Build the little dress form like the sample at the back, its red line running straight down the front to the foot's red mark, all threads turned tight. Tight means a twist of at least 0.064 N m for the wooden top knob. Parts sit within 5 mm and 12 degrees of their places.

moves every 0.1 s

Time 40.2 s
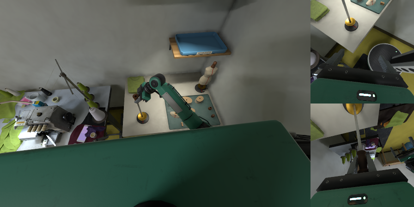C560 R466650342434575493507497400028e562645288 L430680277549574546553517417110e407619160

R499516499
R499526499
R499534499
R500540499501500501500e508506483
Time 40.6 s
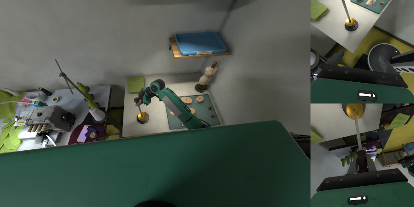C560 R467663342434575493508497400028e564647285 L430680277549574546553517417110e407619160

R500545499e507506482
R499546499e506505486
R500545499e505504489
R500546499
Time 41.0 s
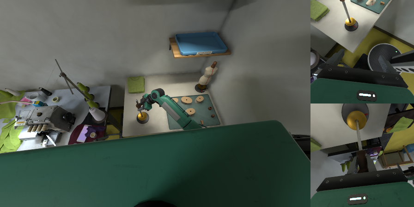C560 R467683342433574493508497400028e564649279 L430680277549574546553517417110e407619160

R500546499
R500545499
R500545499
R500542499
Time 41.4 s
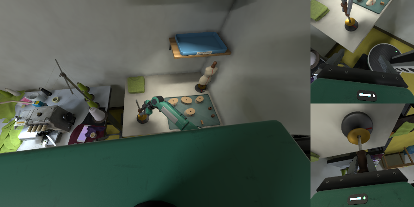C560 R467703341433574493508497400028e562650277 L430680277549574546553517417110e407619160

R500538500
R500529500
R500520499
R499513499
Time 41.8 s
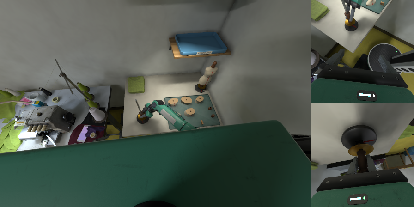C560 R468714341434574493508498400028e559650277 L430680277549574546553517417110e407619160

R499509499
hold
hold
hold
R499500499500500500540
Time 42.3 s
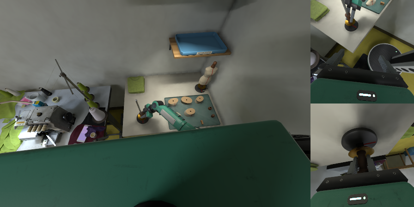C560 R468717341434575493508498400028e559650277 L430680277549574546553517417110e407619160

R499499500500500500540
R499499499500500500540
R500499499500500500540
R505497499500500500528
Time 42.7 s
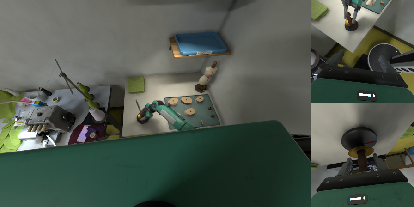C560 R468716341434574493508498400068e559650277 L430680277549574546553517417110e407619160

R511492500
R520485501
R528478502
R537476504500501500500
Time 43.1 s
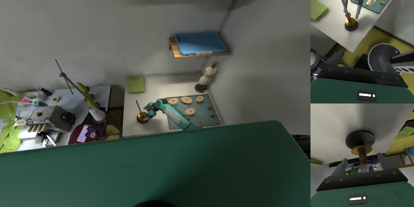C560 R475711342434574493507498400096e567650275 L430680277549574546553517417110e407619160

R543477508500502500500e536497492
R549483515501504500500
R551492519501505500500
R553497523500506500500
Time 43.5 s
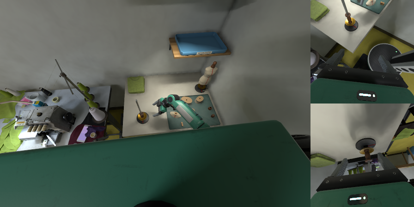C560 R498702349433575498502499400096e582648273 L430680277549574546553517417110e407619160

R554499525500506500500
R554499525500506500500
R553499524501506500500
R554500524501506500500
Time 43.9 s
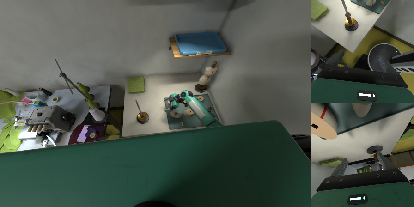C560 R522701360433575504492499400096e593644275 L429680277549574546553517417110e407619160

R554500524500506500500
R554499524500506500500
R554500524501507500500
R554500524501506500500
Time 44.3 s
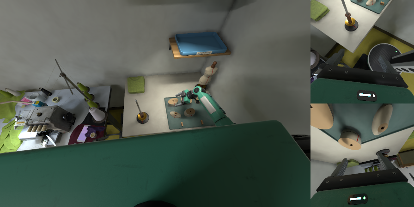C560 R547701372434574511483499402096e601639278 L429680277549574546553517417110e406619160

R554501524501506500500
R547509521500505500500
R542519518500504500500
R531526513
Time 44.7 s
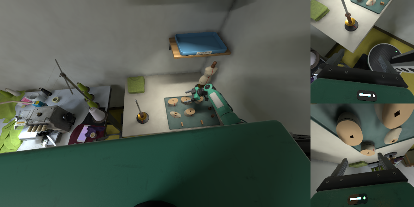C560 R569705382434574516476499403096e603635285 L429680277549574546553517417110e406619160

R520527509
R511522505
R505515501
R501507499
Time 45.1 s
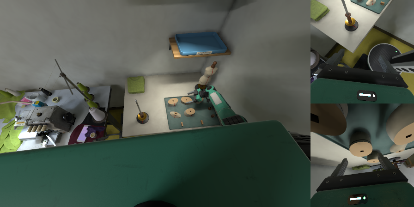C560 R576716385435574516475499403096e598633293 L429680276549574546553517417110e406619160

hold
R500499498
hold
hold
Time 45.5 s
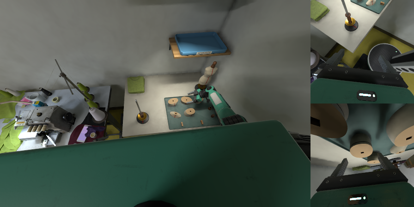C560 R576716385435574516475500403096e598633294 L429680276549574546553517417110e406619160

hold
hold
R499498498
hold
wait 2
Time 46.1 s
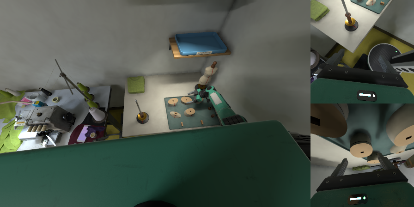C560 R576716385435574516475500403096e599633293 L429680276549574546553517417110e406619160

R497504499
R494510498
R492515498
R492518498
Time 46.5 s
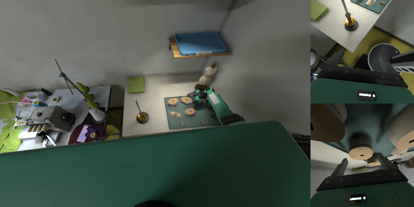C560 R574720385435574516475499403096e595633296 L429680276549574546553517417110e406619160

R493515499
R495509498
R498504498
hold
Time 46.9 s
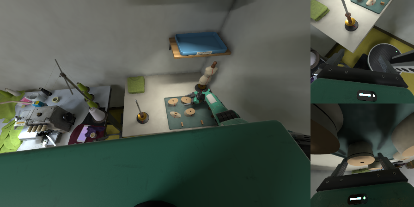C560 R573725385435574516475500403096e591632300 L429680276549574546553517417110e406619160

hold
hold
R499498498500500500460
R499498498500500500460
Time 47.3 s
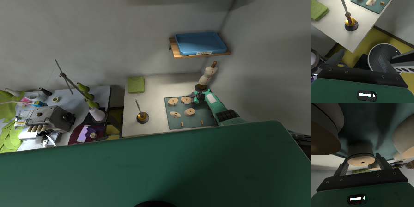C560 R573725385435574516475499403074e591632300 L429680276549574546553517417110e406619160

R498498497500500500460
R498498497501500500490
R499495498501500499490
R500488498500500499490
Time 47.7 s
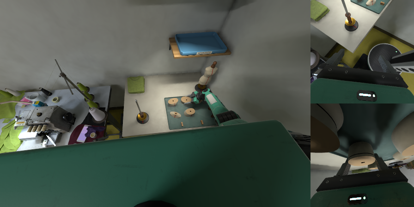C560 R572724385435574517475500403072e592633299 L429680276549574546553517417110e406619160

R500478498
R499467498
R493459495
R486453492500499500500
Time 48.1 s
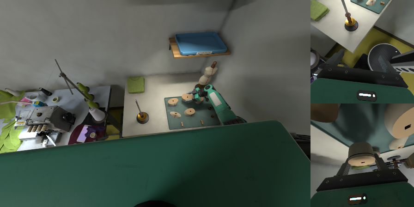C560 R571709384436575517475500403072e600635289 L429680276549574546553517417110e406619160

R475452488500497501500
R464456484500496501500
R456461482499495501500
R454464481499495501500
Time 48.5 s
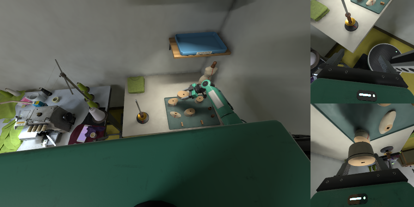C560 R555689378434574513481500402072e605636281 L429680277549574546553517417110e406619160

R453465480500495501500
R453465480500494501500
R454464480500494500500
R453465481500495500500
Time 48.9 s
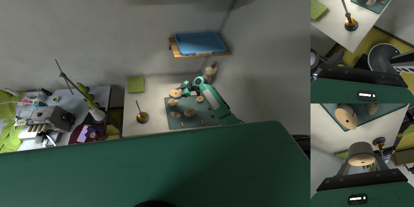C560 R534673369433574508489500401072e604637280 L429680277549574546553517417110e406619160

R453465481499495501500
R453464481499495501500
R454465480500495500500
R453465480500495500500
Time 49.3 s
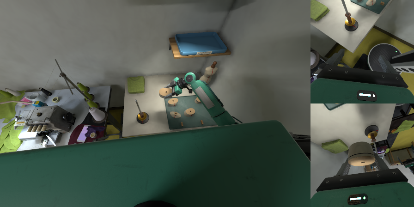C560 R514657361432574502496499400072e599638284 L429680277549574546553517417110e407619160

R454465480500495501500e482502513
R454465480500495501500e479502514
R452468480499495501500e477501516
R451474480500495500500e475501515
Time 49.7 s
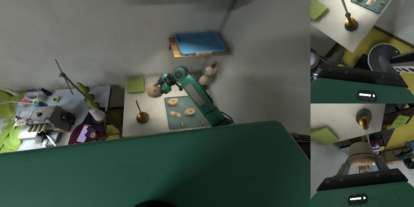C560 R493642353432573497503499400072e588639292 L429680277549574546553517417110e407619160

R450483480500495500500
R450491480500496500500
R453496481
R460500483500499501500
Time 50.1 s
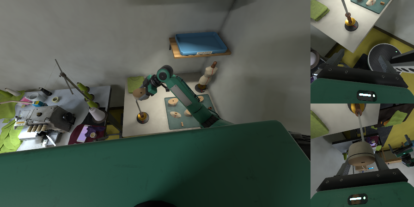C560 R473638345432573493508498400072e573639297 L430680276549574546553517417110e407619160

R469502487
R479502491
R488502494
R495501497
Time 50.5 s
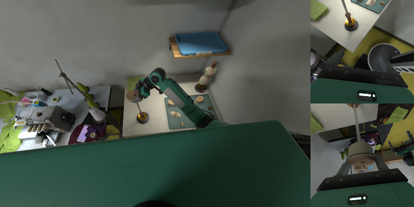C560 R465639341431572493509498400072e567640297 L430680276549574546553517417110e407619160

hold
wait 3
R499502499
hold
R499501499
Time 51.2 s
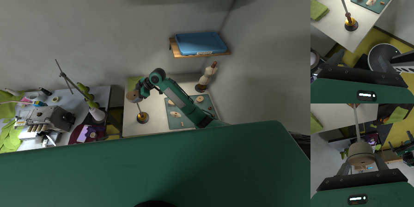C560 R465639342431572493509498400072e567640297 L430680276549574546553517417110e407619160

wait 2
R499501499
R499504500
R499506500
R498505500501500500500
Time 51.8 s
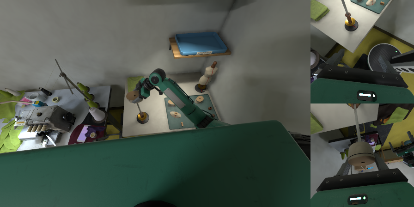C560 R465641342431572493509499400072e567641296 L430680276549574546553517417110e407619160

R498505500e505503494
R499506500
R499506500
R499505500
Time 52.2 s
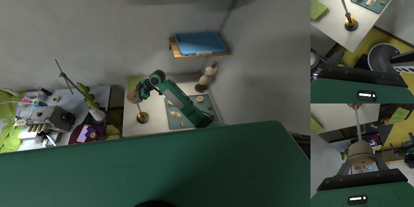C560 R465643342431572493509499400072e567641295 L430679277549574546553517417110e407619160

R499505499
R499505499
R499506499
R499506499
